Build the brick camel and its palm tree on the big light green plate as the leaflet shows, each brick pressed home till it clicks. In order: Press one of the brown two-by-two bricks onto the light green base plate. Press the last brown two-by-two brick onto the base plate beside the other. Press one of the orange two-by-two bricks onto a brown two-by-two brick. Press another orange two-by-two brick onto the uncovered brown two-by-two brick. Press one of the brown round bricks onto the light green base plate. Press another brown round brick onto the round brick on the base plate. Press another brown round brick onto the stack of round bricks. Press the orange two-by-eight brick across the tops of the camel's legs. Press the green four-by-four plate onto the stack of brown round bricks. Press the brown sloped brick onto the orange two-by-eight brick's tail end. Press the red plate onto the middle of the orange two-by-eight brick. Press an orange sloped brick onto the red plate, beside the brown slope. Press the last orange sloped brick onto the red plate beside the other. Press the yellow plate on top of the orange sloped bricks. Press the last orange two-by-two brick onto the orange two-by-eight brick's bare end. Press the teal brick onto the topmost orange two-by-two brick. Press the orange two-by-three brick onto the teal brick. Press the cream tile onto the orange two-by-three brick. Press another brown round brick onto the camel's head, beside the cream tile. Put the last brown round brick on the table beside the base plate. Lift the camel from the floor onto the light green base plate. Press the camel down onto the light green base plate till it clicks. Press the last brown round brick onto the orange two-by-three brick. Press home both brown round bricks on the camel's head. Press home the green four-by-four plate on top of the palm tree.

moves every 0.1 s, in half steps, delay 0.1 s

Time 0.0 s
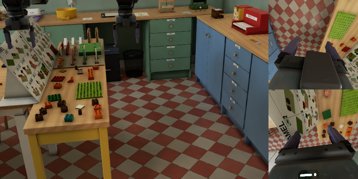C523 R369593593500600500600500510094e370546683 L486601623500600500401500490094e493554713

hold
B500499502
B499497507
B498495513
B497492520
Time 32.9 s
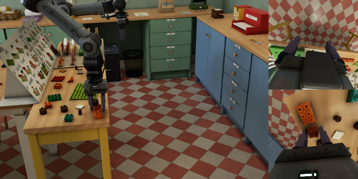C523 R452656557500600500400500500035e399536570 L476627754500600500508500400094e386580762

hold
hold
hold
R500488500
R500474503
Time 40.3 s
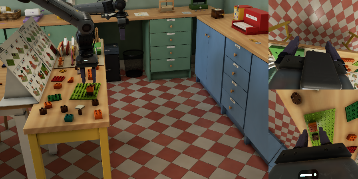C523 R438638598500600500400500504040e391524562 L476627754500600500508500400094e386580762

R432496543501510501500
R415508551500514500500
R408514556500516500500
R407518557500516500500
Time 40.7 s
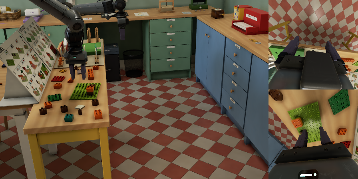C523 R421639609500600500401500514043e387522561 L476627754500600500508500400094e386580762

R408520556500514500500
R410524554500514500500
R417528553500514500500
R425530547500512500500
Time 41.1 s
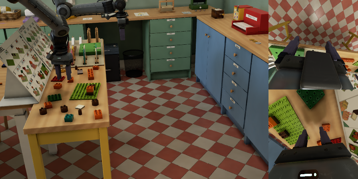C523 R401644621500600499403500526043e383527562 L476627754500600500508500400094e386580762

R449528531501508499500
R473524516501504499500
R490514504
hold
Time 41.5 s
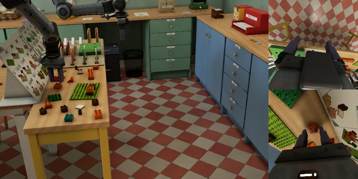C523 R393649625500600500404500529043e380532563 L476627754500600500508500400094e386580762

hold
R501506501
R501512501
R501522501
R501528499
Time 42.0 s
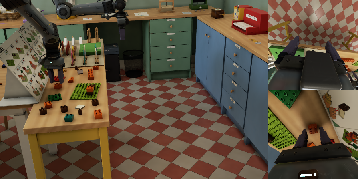C523 R393651626500600500404500529043e380533564 L476627754500600500508500400094e386580762

R500524500e506514508
R500516500500502500500
R501508499
hold
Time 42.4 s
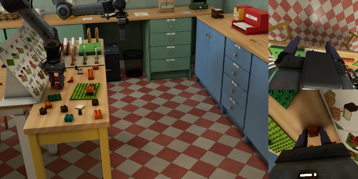C523 R393656626500600500405500530043e381536565 L476627754500600500508500400094e386580762

hold
R501500501500500500479
hold
hold
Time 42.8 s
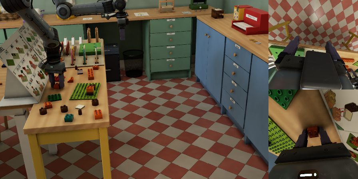C523 R393656626500600500405500530043e381536566 L476627754500600500508500400094e386580762

hold
hold
hold
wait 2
R503488500
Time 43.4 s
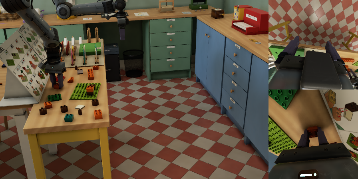C523 R393656626500600500405500530031e381536566 L476627754500600500508500400094e386580762

R511476497500498500500
R534470489500494500500
R559470483501490501500
R579474480499486501500
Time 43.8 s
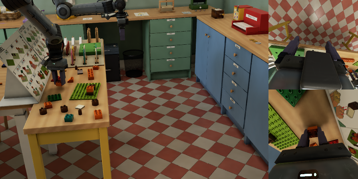C523 R401650624500600501403500526031e383532564 L476627754500600500508500400094e386580762

R589478476499484501500
R593480477500484500500
R596482474500484500500
R596486474500484500500
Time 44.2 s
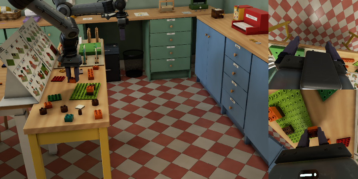C523 R419646619500600500401500515031e388532565 L476627754500600500508500400094e386580762

R592492476500486500500
R576500480500488500500
R559508486500490500500
R534518491499494499500
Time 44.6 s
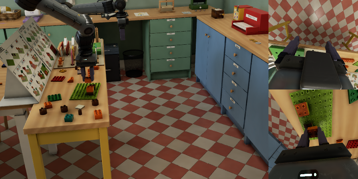C523 R438645614500600501400500505031e394534567 L476627754500600500508500400094e386580762

R513520496
R501514499
hold
hold
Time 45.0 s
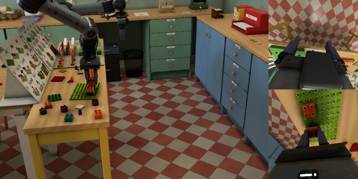C523 R441648613500600500400500503031e396537569 L476627754500600500508500400094e386580762

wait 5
R497500500
hold
R500502500
R500506500
